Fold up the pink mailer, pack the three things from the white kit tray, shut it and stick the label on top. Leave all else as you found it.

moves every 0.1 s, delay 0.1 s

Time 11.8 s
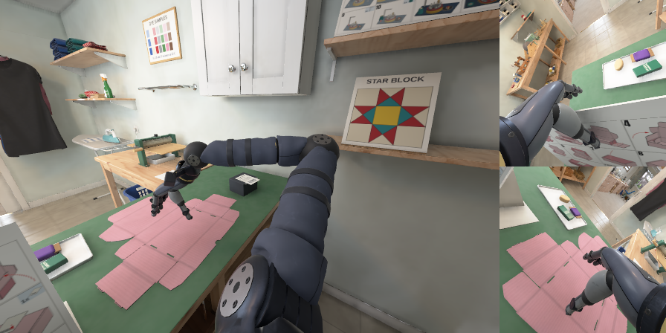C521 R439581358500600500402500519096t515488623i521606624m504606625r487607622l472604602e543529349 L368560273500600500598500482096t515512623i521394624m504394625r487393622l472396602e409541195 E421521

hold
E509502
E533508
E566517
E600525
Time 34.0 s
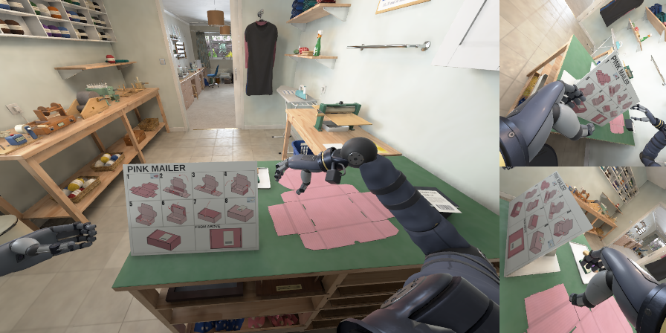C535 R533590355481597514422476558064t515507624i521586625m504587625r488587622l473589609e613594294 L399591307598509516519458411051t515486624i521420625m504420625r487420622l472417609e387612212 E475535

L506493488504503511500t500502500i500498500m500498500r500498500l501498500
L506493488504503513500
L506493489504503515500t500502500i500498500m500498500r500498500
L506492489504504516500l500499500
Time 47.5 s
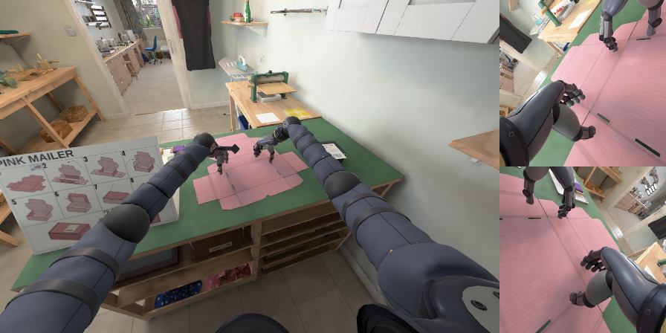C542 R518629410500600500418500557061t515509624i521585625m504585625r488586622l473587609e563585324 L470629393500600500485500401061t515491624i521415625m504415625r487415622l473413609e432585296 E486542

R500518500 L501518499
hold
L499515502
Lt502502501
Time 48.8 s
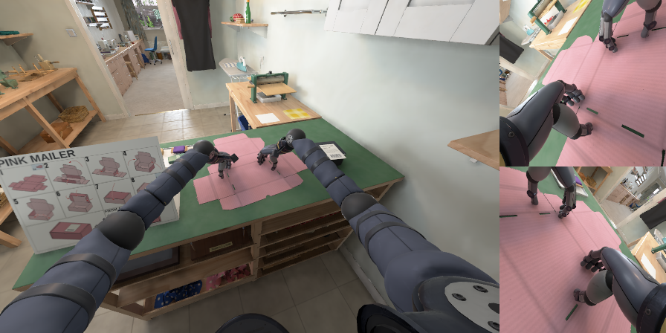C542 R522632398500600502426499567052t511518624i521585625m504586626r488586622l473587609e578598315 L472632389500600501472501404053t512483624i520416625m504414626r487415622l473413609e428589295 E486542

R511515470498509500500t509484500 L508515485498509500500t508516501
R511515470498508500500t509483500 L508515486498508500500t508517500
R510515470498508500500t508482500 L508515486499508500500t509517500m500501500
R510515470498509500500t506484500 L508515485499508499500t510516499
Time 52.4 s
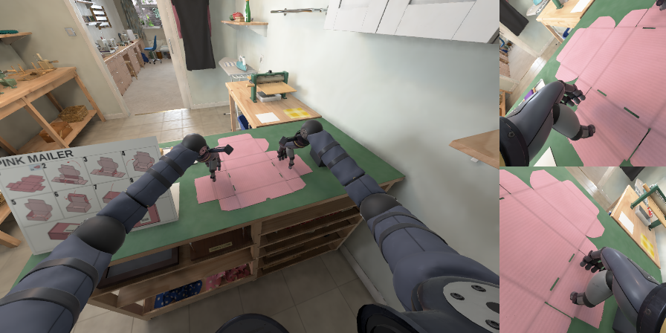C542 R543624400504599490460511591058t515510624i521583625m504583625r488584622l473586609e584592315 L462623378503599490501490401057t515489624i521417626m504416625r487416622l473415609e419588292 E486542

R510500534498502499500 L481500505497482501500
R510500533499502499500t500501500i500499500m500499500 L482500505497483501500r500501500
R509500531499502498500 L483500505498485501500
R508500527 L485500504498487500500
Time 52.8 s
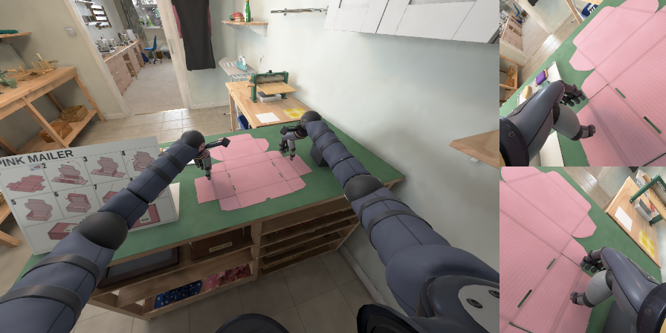C542 R546624412504599486462514591058t515511624i521583625m504583625r488583622l473585609e575584322 L455623380505599487524486404057t515489624i521417626m504417626r487416622l473415609e421586293 E486542

R504499516500501499500 L491500502499492500500
L497500501
hold
L500500499500500501500
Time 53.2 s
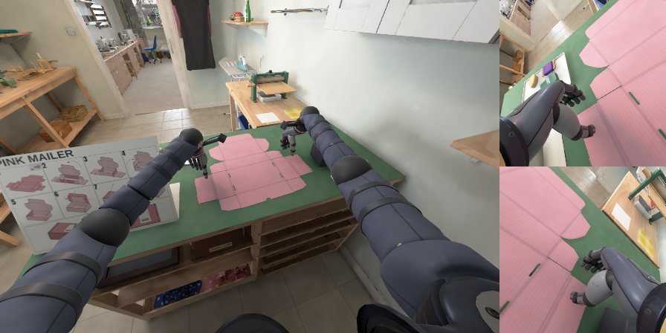C542 R549624420505599485464516592056t515511624i521582625m504583625r488583622l473585609e566575327 L452624381507599486536484408057t515489624i521417626m504417626r487417622l473415609e422585294 E486542

L500500499
hold
R501502499 L500502500
R505512494500501500500 L503512500500502500500
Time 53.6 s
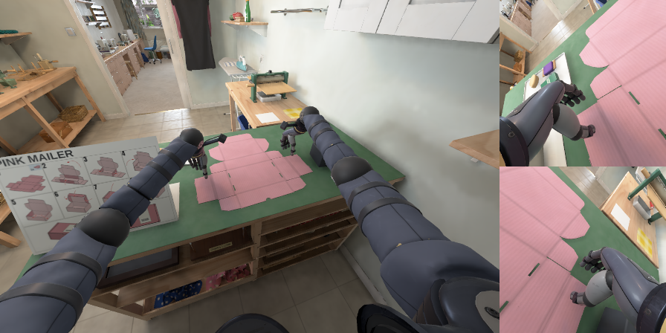C542 R548624420506599485464516592056t515511624i521582625m504583625r488583622l473585609e566575327 L451624381506599486536485408057t515489624i521417626m504417626r487417622l473415609e422585294 E486542

R509522490500503500500 L505522500500503500500
R507522492 L504522500e501506498
R503515496 L502514499
L500506499
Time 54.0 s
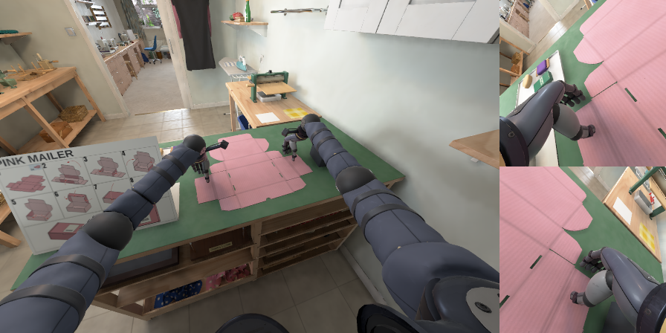C542 R551630417505599485466516593056t515511624i521582625m504583625r488583622l473585609e570582324 L453631381505599485534484407057t515489624i521417626m504417626r487417622l473415609e422587293 E486542

hold
Ri500499500 Li500501500
R500505500
R500505498 L499505499
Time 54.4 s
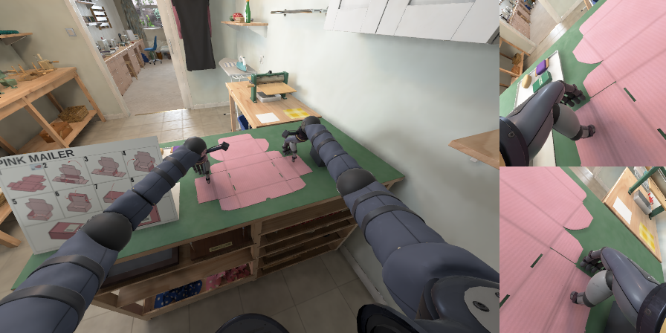C542 R551631417505599486466514593056t515511624i521583625m504582625r488583622l473585609e571582324 L453631382505599487534486407057t515489624i521417626m504418625r487417622l473415609e422587293 E486542

R503505490499502500500m499501500 L500505496498502500500i500501500
R506505480498504500500 L500505493498504500500
R509505473498505499500 L501505490498505500500i500503500
R509505472498505499500i500497500 L502505489498506500500
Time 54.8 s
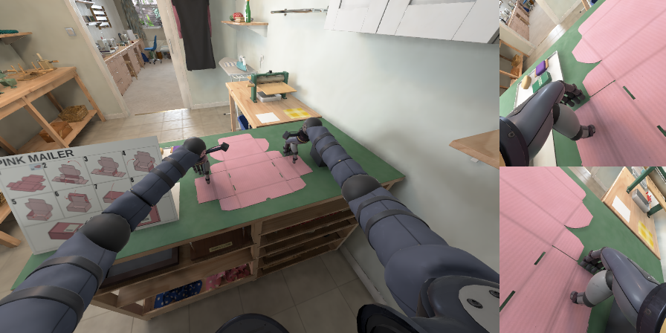C542 R552631413504599487469514594057t515511624i521584625m504583625r488583622l473585609e577587320 L453631380505599487531486406058t515489624i521415625m504418625r487417622l473415609e421588292 E486542

R508505472498505499500m500499500 L502505490498506499500i500505500
R507505472498505500500i500497501e525511481 L502505491498505499500
R507505472497505500500i500497501e524507482 L502505491498505500500i500505500
R508505472497505500500i500496501m501499500 L503505491498505500500
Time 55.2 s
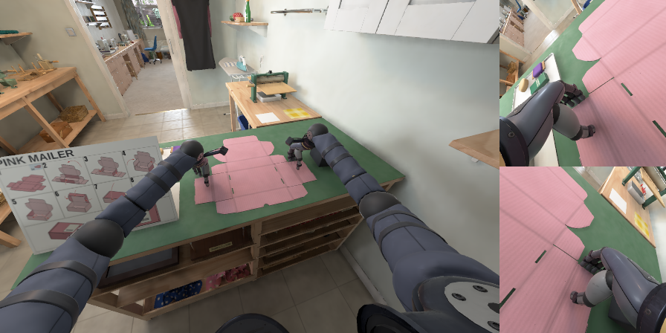C542 R555631402503599487476513596057t515511624i521584625m503583625r488583622l473585609e588594312 L454631377504599487524486404057t515489624i521417625m504417625r487417622l473415609e418590290 E486542

R508505472497506499500 L503505492498506500500
R507505472498506499500i500495500 L503505492498506500500m501501500
R506506473498505499500 L504505492498506500500i500501500
R506505473497505500500 L504505492498505499500
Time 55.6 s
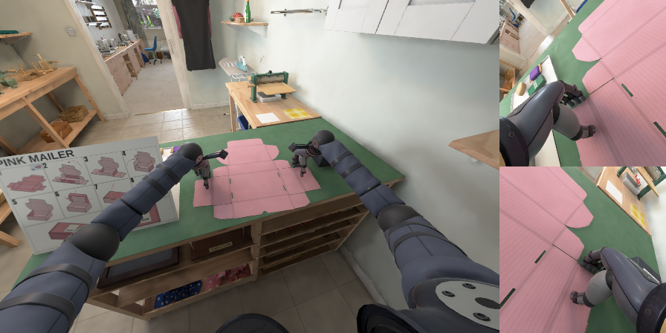C542 R558631391502599487484513598057t515511624i521583626m504582625r488583622l473585609e597597304 L455631374502599486516486402056t515489624i521420625m504417625r487417622l473415609e415591289 E486542

R506505472497506500500i500496499 L504505492498505499500i500501500m500501500
R506505472497506499500 L504505492498506500500i500501500
R506505472498505499500 L504505492498506500500
R505505473498505500500i499497500 L504505492498506500500
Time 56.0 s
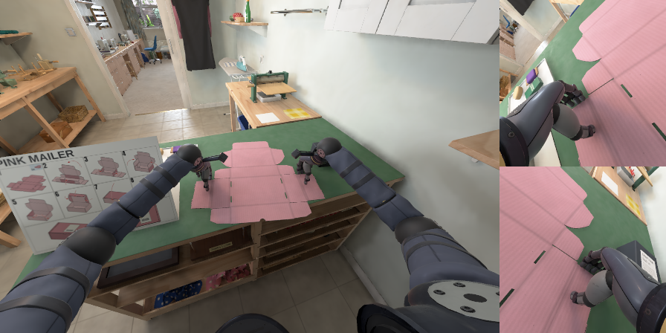C542 R560631380501599486492514599056t515511624i521581625m504582625r488583622l473585609e605598296 L456631371501599486509486401056t515489624i520418625m504418625r487417622l473415609e413592287 E486542

R505504472498506500500i499498500m499500500 L504505492498506500500
R505504472497506500500 L504505493498506500500i501501500
R505504472497506500500 L505505493498506500500m500499500
R504504474498505500500i500499500m500500501 L505505493498506500500
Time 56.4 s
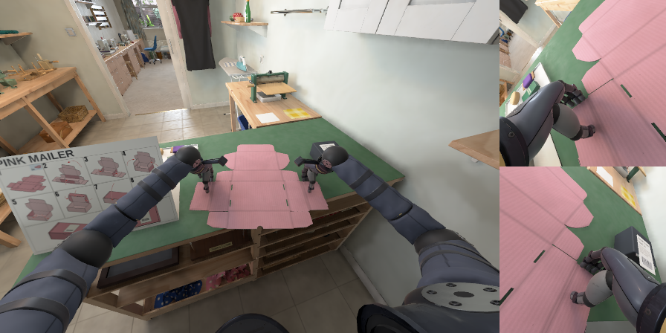C542 R562631368499599486500514599055t515511624i521581625m504582625r488583622l473585609e611597289 L457631369500599486500486401056t515489624i520418625m504418625r487417622l473415609e412593286 E486542

R502504483498503499500 L503505495498504500500
Ri500500501 Li501502501
hold
Li502502501
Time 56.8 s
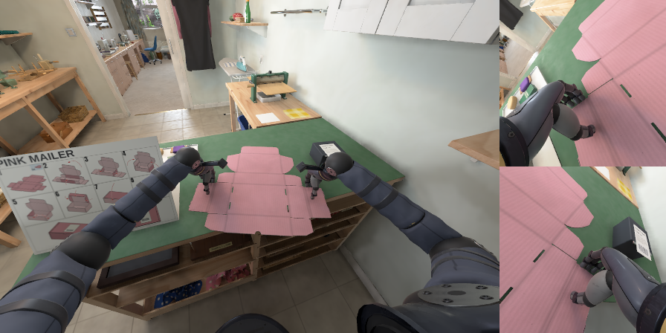C542 R563631361499599486505514599056t515511624i521581625m504583625r488583622l473585609e615596285 L458631367500599486495486401056t515489624i521418625m504417625r487417622l473415609e411593285 E486542

R501502499i501501500m500499500 L501502498
R501488499 L501487498
R500473500i501502500 L501472498499501500500t500499500i500501500l500501500
R498473502500498501500i500501500 L502471495502502500500m500501500
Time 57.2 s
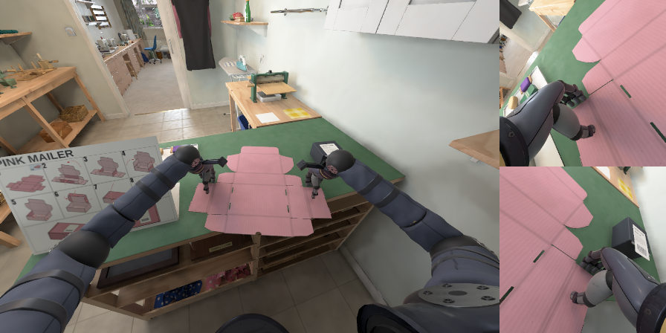C542 R563628361499599485505515599055t515511624i521581626m504582625r488583622l473585609e615596285 L459627366500599485495485401056t515489624i522419626m504417625r487417622l473415609e411593285 E486542

R495485503500494502500t500499500i500502500m500501500r500501500l500501500 L504483488503502500500i499500499m499500500r500502500l500501500
R491493506501489503500 L507490482506503499500t500495500i499503500m500501500l500501500
R488495509501486504500t500498500i500502500m500502500l500502500 L510492477509505499500t500498500i499502500m500503500r500503500l500502500
R486496510501483504500r500501500l500501500 L512495472510507499500t500496500i500502500m500501500
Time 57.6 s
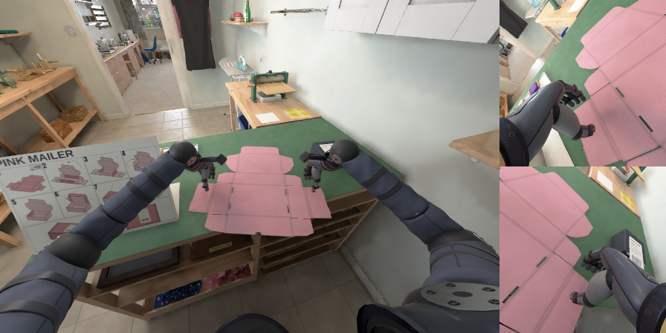C542 R560621363498599485493514599057t515511624i521583626m504583625r488584622l472586609e614594288 L461620361500600492491492401052t515486624i521420625m504418625r487419622l473417609e408592284 E486542

R485497509502482504500t500498500m500502500r500502500l500501500 L513495469510507498500t500499500i500501500m500503500r500502500l500502500e482510480
R484497510502481505500 L514496468511507498500t500497500i500502500m500501500
R484498510502481505500t500498500i500501500l500501500 L515498468511507498500t500492499i500505500m500502500r500503500l500503500
R484498510502482505500t500499500m500501500l500501500 L516499469510507498500t500499500i500501500m500500501r500502500
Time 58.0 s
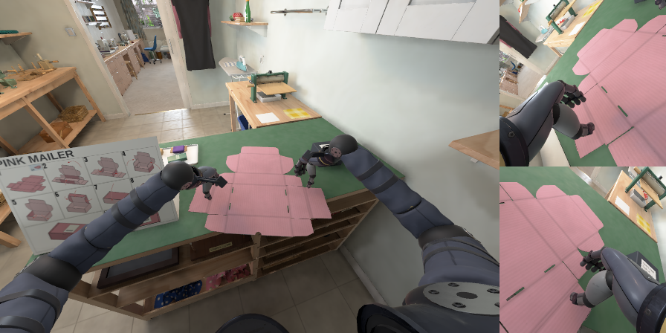C542 R554620367495599486466511593060t515509624i521584626m504585625r488585622l472587609e612594291 L467618349502600509481509402047t516484624i521422625m504420625r487421622l473419609e400597276 E486542

R484499510502482504500t500498500i500502500m500502500r500501500l500502500 L516499470510507497500t500495500i500503500m500502500r500503500l500503500
R485499510502482504500t500499500 L516500471510507497500t499502500i500500499m500503500
R485499509501482504500t500499500r500502500 L516500472510507497500t500498500i500502500m500501500r500503500l500502500
R486500508501483504500t500499500 L516500475509506497500t500493499i500505500m500502500r500502500
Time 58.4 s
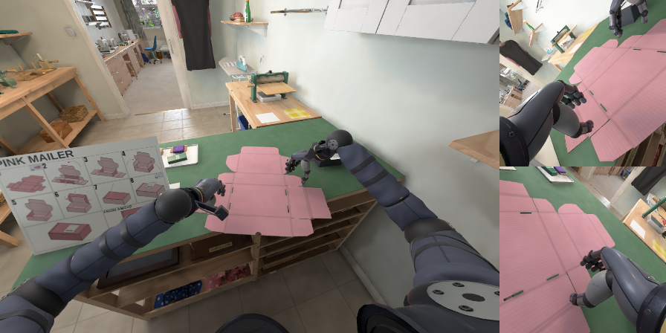C542 R547620371493599487442506581064t515508624i521586626m504587625r488586622l472589609e607596295 L474618337507597524472525407041t515480624i521425625m504423625r487424622l473422609e396603266 E486542

R486500507500484504500i500501500m500501500 L517501477507506496500t500501500i500499500m500501500r500502500l500502500
R487500507499484503500t500499500l500501500 L517502479507506496500t500496500i500501500m500503500
R487499507498484503500t500499500i500502500m500501500r500501500 L517502479507506496500t500502501i500501500m500503500r500502500l500503500e499509486
R487500506498484503500t500499500 L518503480507506496500t500498500i500502500m500501500
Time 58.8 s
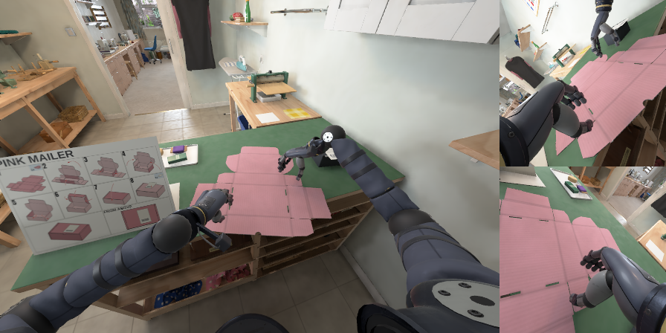C542 R541620374492598484423504564065t515507624i522587626m504587625r488588622l472589609e601596301 L481618327515593534465537414037t515477624i521427625m504425625r487426622l473424609e396608259 E486542

R487500506497483503500t500498500m500501500r500501500 L518503481507506497500t500494499i500505500m500502500r500503500l500503500
R487500506496483503500 L519504481507506497500t500499500i500501500m500501500r500502500
R487500506496483503500m500501500r500501500l500502499 L520505482507506496500t500495499i500502499m500502499r500502500l500502500
R487500506495483503500 L520506482507506496500t500502501i500500501m500503500
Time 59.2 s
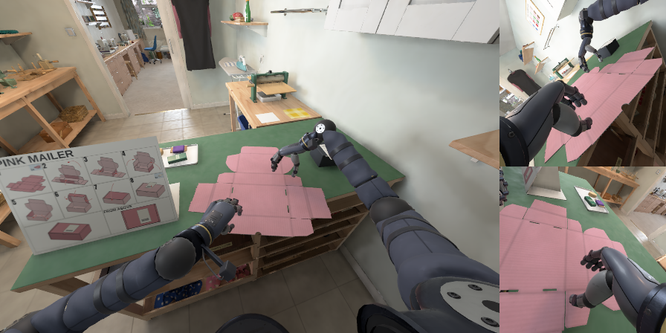C542 R535619377492597477410502543068t515505624i522588626m504588625r488588622l472589609e592594309 L490619319522588542460547422031t515474624i521430625m504427625r487429622l473427609e397613253 E486542

R487499506495483503500t500499500i499501500m500501500r500501500 L520506483507506497500t500499500i500502500m500501500r500502500l500502500
R487500505495483503500 L521507484506506497500t500495499i500504500m500501500
R488500504495484502500 L520507487506505497500t500499500i500501500
R493500502497490501500 L513505492504503498500t500496499i500503499m500502499
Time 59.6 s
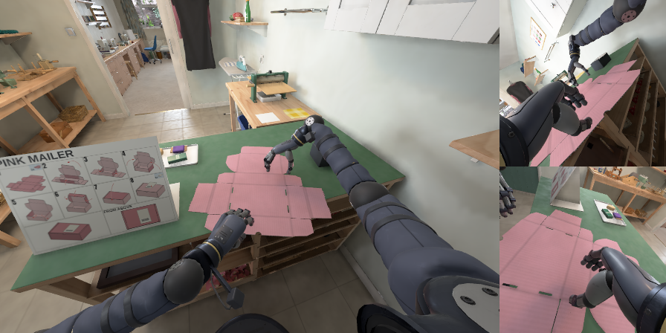C542 R529619379495594467401500516069t515505624i521589626m504589625r488589622l473588610e577587320 L500622312531582548456558431025t515471624i521433625m504429625r487431622l473429609e401620245 E486542

Lt500504501i500499500m500503500
L501500499i500499500
hold
R500502500
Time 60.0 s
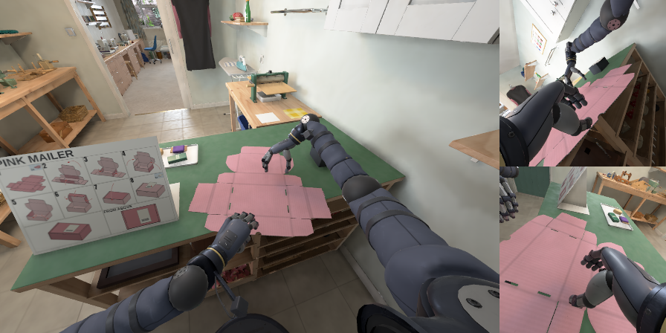C542 R529619379496594466401500513069t515504624i521589626m504589625r488589622l473588610e575586321 L501622311532581549456559432028t515474624i521432625m504431625r487431622l473429609e402620244 E486542

R500515497500500500500
R501530495500499500500
R501538496
R500535498
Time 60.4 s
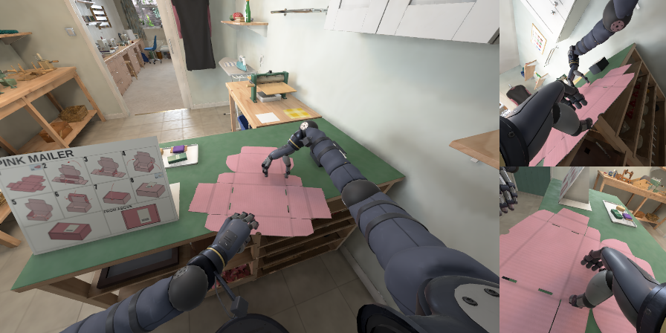C542 R529630378496594466401500512069t515504624i521589626m504589625r488589622l473588610e575590319 L501622311532581549456559432028t515475625i521432625m504431625r487431622l473429609e402620244 E486542

R500522499
R502518498r498502501
hold
Rm499502501r497502502
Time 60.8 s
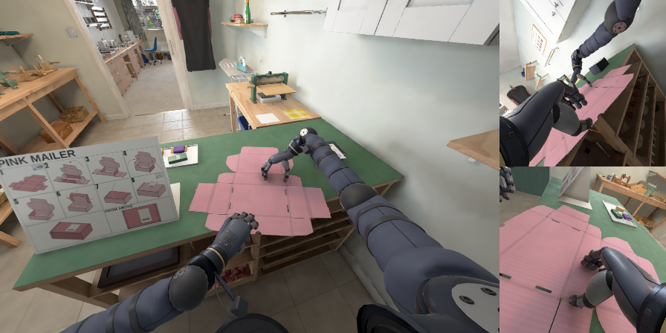C542 R529631379493595469401496512069t515504624i521589626m505588625r490588620l473588610e575592320 L501622312532581550456559433028t515475625i521432625m504431625r487431622l473429609e402620245 E486542

Rr497503502 L500504503t500503500i500496500m500497500r500497500l500497500e497498502
L500520505
Rm499502501r496503502 L501537507t500504500m500497500r500497500l500496500
L501535510t500502500l500498500
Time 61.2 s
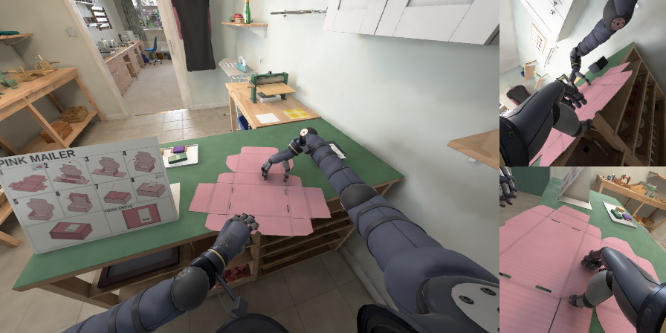C542 R529631379493595469401496512069t515505624i521589626m505589625r490589620l473588610e575592320 L501628312532581549455559433033t515477625i521429625m504429625r487428622l473427609e401620244 E486542

Rr495504503 L502521514r500499500
Rm499502501 L501510522
Rr494504503 L501504527
Rm499502501r494504502 L501495523
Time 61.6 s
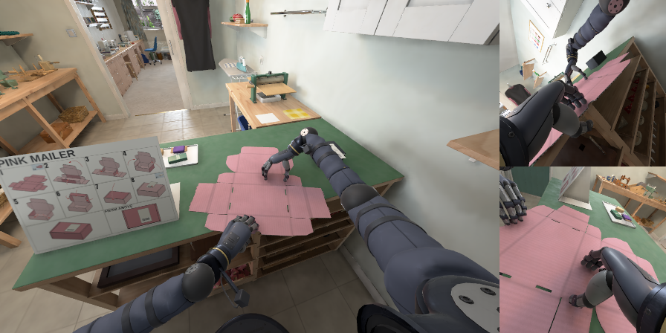C542 R529631379492595470401495512070t515505624i521589626m504589625r489589621l473588610e575592320 L502636319532581550456559433035t515479625i521428625m504428625r487427622l473425609e403622243 E486542

L500487515
Rr493504501 L500475511e497490521
L500466512e496486526
Rr493504501 L501461514
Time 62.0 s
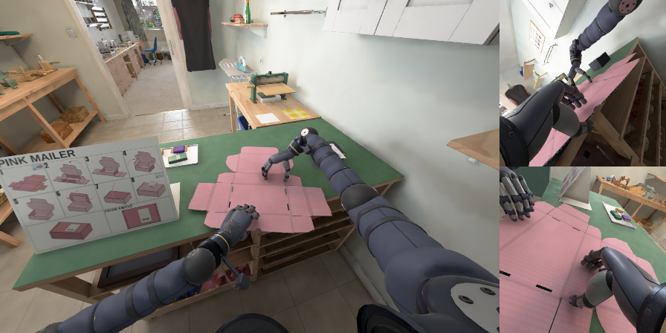C542 R529631379492595470401495512070t515504624i521589626m503590626r489589622l473588610e575592320 L502627324532581550456559433037t516480625i521428625m504428625r487427622l473425609e403620251 E486542

Rm500501500 L501459516
Rr492505501 L500459519t499497499
L500463520t498496499
L500477514
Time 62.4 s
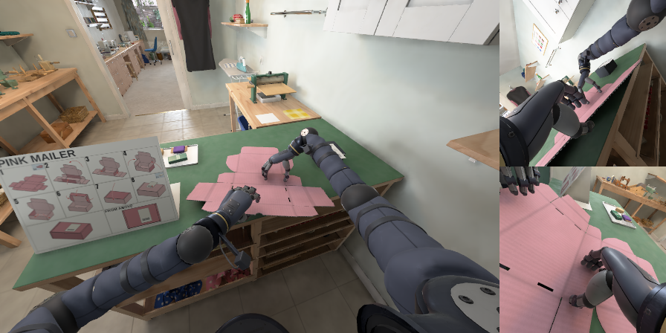C542 R529631379492595470401495512070t515504624i521589626m503590625r488589621l473588610e575592320 L502610329532581550456559433037t516481624i521428625m504428625r487427622l473425609e403613263 E486542

Rm501500500 L500492508t498496500
hold
hold
Rr492505502 L502486514e502488516
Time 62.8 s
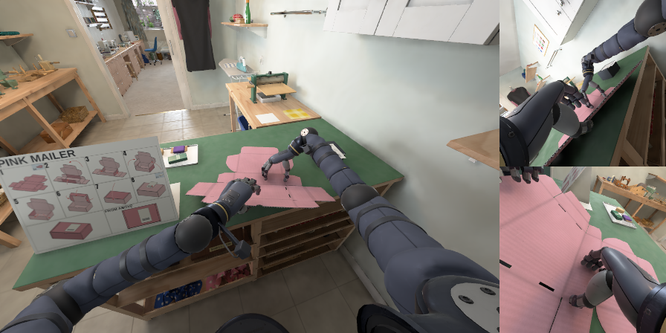C542 R529631379492595470401495511070t515504624i521589626m504590625r488589621l473588610e575592320 L502606331532581550456559433035t515479624i521428625m504428625r487427622l473425609e404610267 E486542

R500518500t501500500m500499500 L504471525e506479528
L505466533e509475532
Rr492506501 L504470535499499500500t501497499e509475528
L502473538
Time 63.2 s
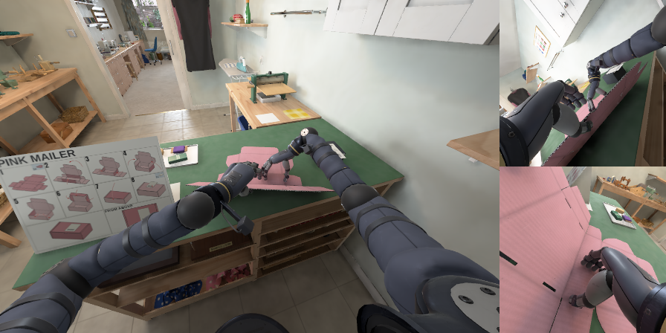C542 R529631379492595470401495511070t515504624i521589626m504590625r488589622l473588610e575592320 L504594340532581550456559433036t514479625i521428625m504428625r487427622l473425609e406603277 E486542

Rr492507501 L502477540
L501482540
Rt499500500 L501486539
L501490537
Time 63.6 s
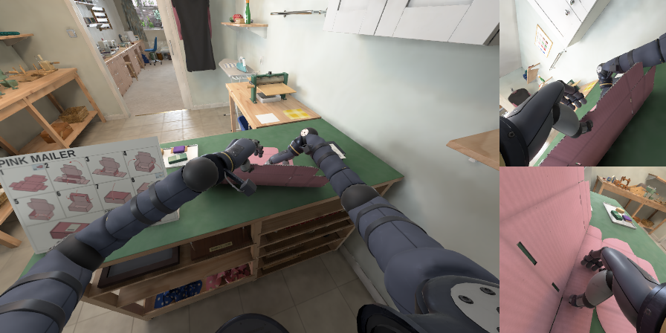C542 R529631379492595470401495511070t515505624i521589626m504589625r488589621l473588610e575592320 L505584355532581549456559432035t515478624i521428625m504428625r487427622l473425609e410593286 E486542

Rr492507502 L501493534
L500496525t500498500
L500499516
L500501510
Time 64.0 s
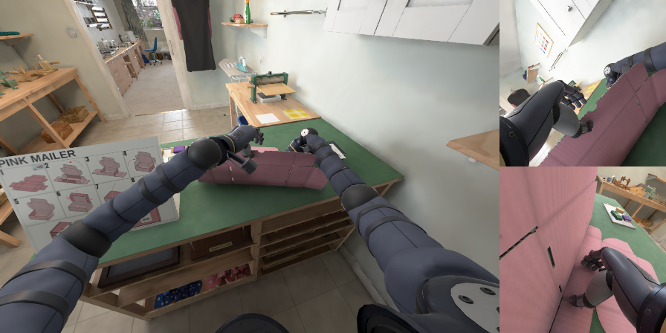C542 R529631379492595470401495511070t515505624i521589626m504589625r488589622l473588609e575592320 L505581366532581549456559432036t516480624i521428625m504428625r487427622l473425609e413588291 E486542

Rr492508501 L500502505
L499506496
L498510486t499496500
L498515472e488514487
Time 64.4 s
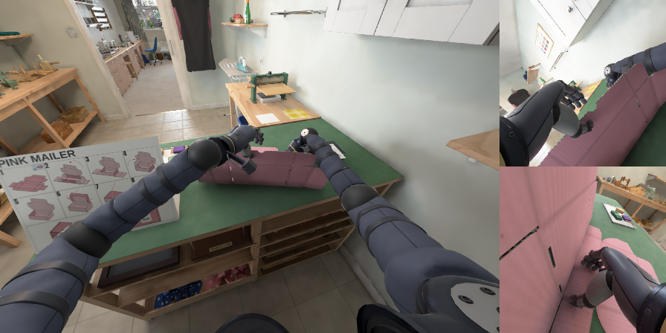C542 R529631379492595470401495511070t515505624i521589626m504589625r488590622l473588609e575592320 L505581364532581550456559432035t515478624i521428625m504428625r487427622l473425609e413588291 E486542

L497521462
L497525460t500501500
L498528464t500502500
Rt501500500 L498531469t500502500
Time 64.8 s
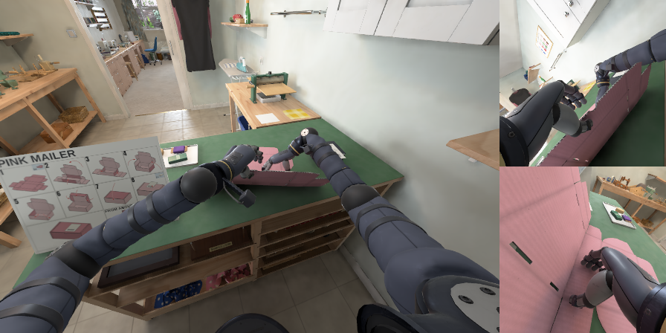C542 R529631379492595470401495511070t515505624i521589626m504589625r488590622l473588609e575592320 L504589347532580550456559432034t515477624i521428625m504428625r487427622l473425609e408596284 E486542

L498534471
Rr492508501 L498537473
L498534473e493521473
L498516469
